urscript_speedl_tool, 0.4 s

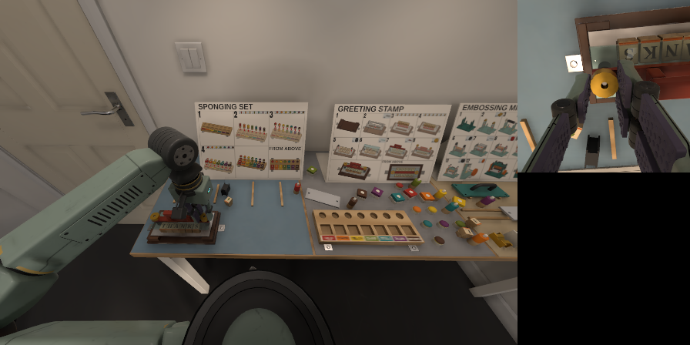R -163 453 267, 1 100 0, -99 0 11, 23. Base. Head 0 46. Camera 541, 0 72 70, 100 0 0

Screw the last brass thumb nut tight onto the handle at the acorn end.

speedl(in_tool([0.001, -0.001, 0.000, 0.00, -0.02, 0.09]), a=5)
rq_move(224)
set_base([0.000, 0.000, 0.000])
set_head([0.00, 0.00])
